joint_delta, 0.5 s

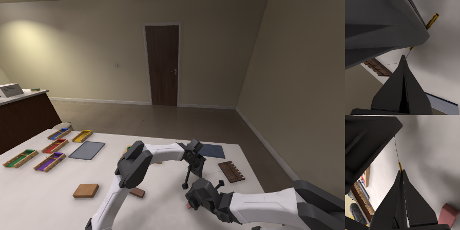R joints 56 -15 160 -14 105 -82, 305 -95 39, 62 45 -64, -46 -45 -77, 3. L joints 50 37 81 28 73 17, 349 -135 36, 12 -60 -79, 64 65 -40, 0. Camera -69 5 672, 87 5 -48, 5 -100 0

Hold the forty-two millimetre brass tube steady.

R500500500500500500498 L500492512491502503500
